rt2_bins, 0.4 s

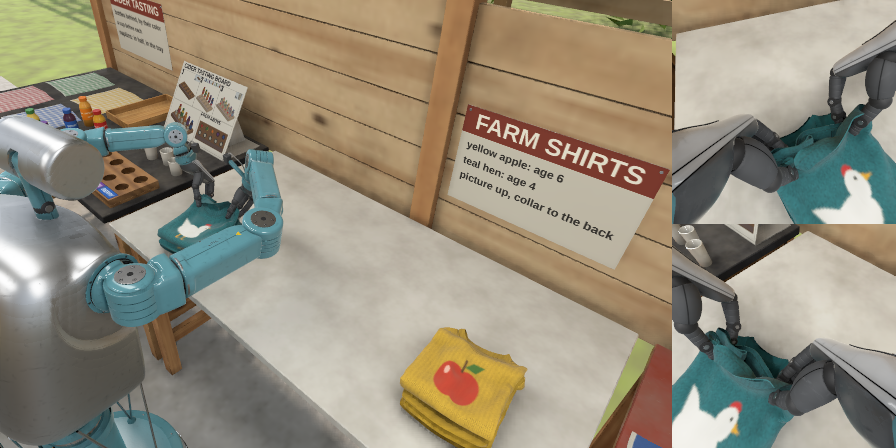R 597 -55 84, -59 36 -73, 80 12 -59, 4, tips 15 35 125, 20 54 125, 5 53 125. L 596 60 84, -59 -36 -72, -80 11 59, 4, tips 15 -36 124, 21 -55 125, 4 -54 124. Base. Camera -251 -847 906, 71 36 -60, 48 -87 4

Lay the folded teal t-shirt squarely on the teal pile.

0 131 128 121 127 134 128 255 128 128 128 128 128 128 128 128 128 131 128 120 128 133 128 255 128 128 128 128 128 128 128 128 128 128 128 128
